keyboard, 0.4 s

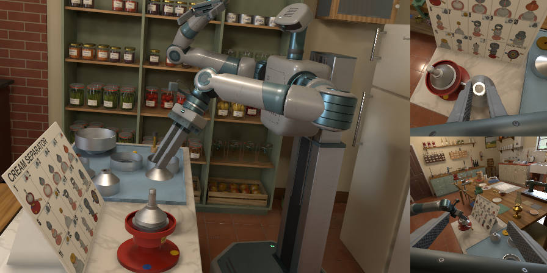R -36 4 1613, -35 32 -88, -86 27 44, 128. L -89 394 1059, -46 86 -24, -48 -1 88, 26. Base. Camera 601, 3 28 96, 100 -9 0

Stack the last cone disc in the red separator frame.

L> a2 r26 s90 q11 x10
